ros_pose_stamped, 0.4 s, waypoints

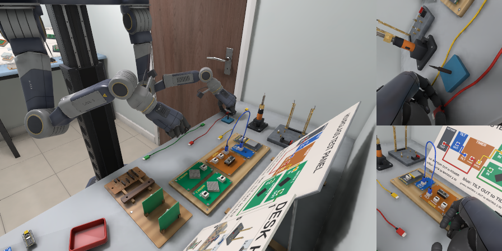R 495 36 111, -13 37 -92, 94 34 0, 14, tips 17 27 106, 17 67 108, 6 43 74, -10 40 66, -21 39 59. L 453 451 2, -2 34 -94, -100 -7 0, 1, tips 18 -35 106, 19 -58 108, 7 -44 66, -9 -40 59, -21 -39 53. Base. Camera 913 -362 491, -57 63 -53, 74 68 1
right_pose: {position: {x: 0.4954, y: 0.0362, z: 0.1113}, orientation: {x: -0.563, y: -0.802, z: -0.115, w: 0.162}}
right_gripper: {position: 0.0136}
right_thumb: {thumb_x: 0.0171, thumb_y: 0.0268, thumb_z: 0.1061}
right_index: {index_x: 0.0172, index_y: 0.0675, index_z: 0.1076}
right_middle: {middle_x: 0.0061, middle_y: 0.0433, middle_z: 0.0738}
right_ring: {ring_x: -0.0096, ring_y: 0.0403, ring_z: 0.0661}
right_little: {little_x: -0.0214, little_y: 0.0389, little_z: 0.0593}
left_pose: {position: {x: 0.4535, y: 0.4509, z: 0.0017}, orientation: {x: -0.720, y: 0.672, z: 0.126, w: 0.120}}
left_gripper: {position: 0.0010}
left_thumb: {thumb_x: 0.0175, thumb_y: -0.0349, thumb_z: 0.1063}
left_index: {index_x: 0.0188, index_y: -0.0583, index_z: 0.1083}
left_middle: {middle_x: 0.0067, middle_y: -0.0435, middle_z: 0.0659}
left_ring: {ring_x: -0.0094, ring_y: -0.0400, ring_z: 0.0588}
left_little: {little_x: -0.0208, little_y: -0.0392, little_z: 0.0533}
base: {forward: 0.0000, left: 0.0000, turn_left: 0.000}

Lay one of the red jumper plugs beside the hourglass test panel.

right_pose: {position: {x: 0.4953, y: 0.0363, z: 0.1116}, orientation: {x: -0.563, y: -0.802, z: -0.115, w: 0.161}}
right_gripper: {position: 0.0150}
right_thumb: {thumb_x: 0.0170, thumb_y: 0.0258, thumb_z: 0.1059}
right_index: {index_x: 0.0167, index_y: 0.0684, index_z: 0.1076}
right_middle: {middle_x: 0.0061, middle_y: 0.0434, middle_z: 0.0740}
right_ring: {ring_x: -0.0096, ring_y: 0.0402, ring_z: 0.0662}
right_little: {little_x: -0.0212, little_y: 0.0389, little_z: 0.0594}
left_pose: {position: {x: 0.4550, y: 0.4458, z: 0.0637}, orientation: {x: -0.680, y: 0.697, z: 0.146, w: 0.172}}
left_gripper: {position: 0.0005}
left_thumb: {thumb_x: 0.0187, thumb_y: -0.0429, thumb_z: 0.1023}
left_index: {index_x: 0.0198, index_y: -0.0493, index_z: 0.1033}
left_middle: {middle_x: 0.0067, middle_y: -0.0446, middle_z: 0.0620}
left_ring: {ring_x: -0.0099, ring_y: -0.0416, ring_z: 0.0554}
left_little: {little_x: -0.0208, little_y: -0.0402, little_z: 0.0513}
base: {forward: 0.0000, left: 0.0002, turn_left: 0.000}
